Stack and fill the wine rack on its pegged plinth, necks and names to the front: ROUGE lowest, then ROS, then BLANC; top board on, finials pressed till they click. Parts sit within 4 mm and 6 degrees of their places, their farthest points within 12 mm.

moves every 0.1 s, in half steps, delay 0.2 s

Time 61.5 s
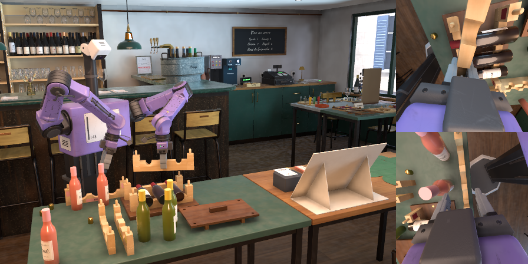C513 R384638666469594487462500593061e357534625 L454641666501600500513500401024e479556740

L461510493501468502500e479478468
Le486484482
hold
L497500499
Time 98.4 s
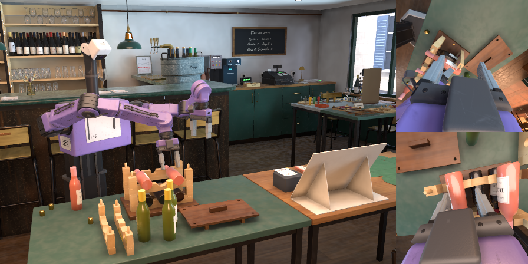C513 R466633638512594469406501465061e383558629 L500605664497600497579501439080e486583741

R420494377515500508500 L354546483492410533500e504532534
R421498374515500508500 L349548483494406537500
R420500372516500505500 L348548484498406539500
R420502372516502505500 L347548482501406542500
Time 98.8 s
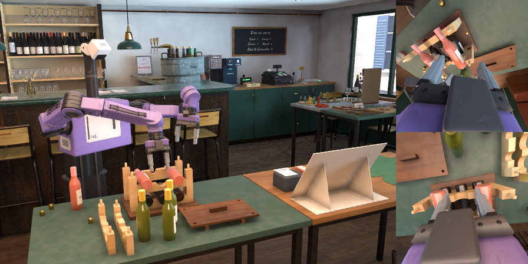C513 R455631620509597476406500465061e370556616 L480612661485598489597512478080e487587746

R420508375516502505500 L347548482505408545500
R421518379515502508500 L346546481506408546500e498530510
R426534383515500508500 L347546482510410549500
R430552387515500508500 L348546484512412550500
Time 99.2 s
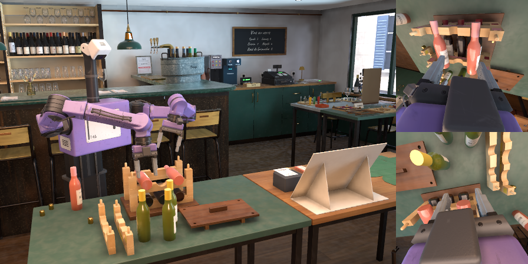C513 R443632602507599484406501465061e358558607 L458619659473594480592532524080e487590749

R434570394514500506500 L348546484516414553500
R437584400516500505500 L348546484517416554500e494532488
R438588406514502506500 L347546482520418557500e494540483
R445582416513502504500 L347546482523418558500e492542475
